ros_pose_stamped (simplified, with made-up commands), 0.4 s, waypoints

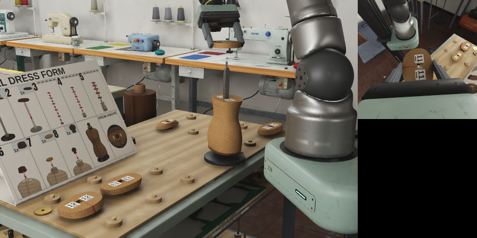R 130 -354 334, -1 74 -67, 100 1 0, 77. Base. Camera 580 881 492, -24 -93 -27, -97 25 -1
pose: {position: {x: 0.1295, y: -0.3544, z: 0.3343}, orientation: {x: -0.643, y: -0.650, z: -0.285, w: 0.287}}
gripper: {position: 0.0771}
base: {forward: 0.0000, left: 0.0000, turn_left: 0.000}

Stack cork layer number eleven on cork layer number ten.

pose: {position: {x: 0.1346, y: -0.3246, z: 0.3108}, orientation: {x: -0.598, y: -0.704, z: -0.247, w: 0.292}}
gripper: {position: 0.0702}
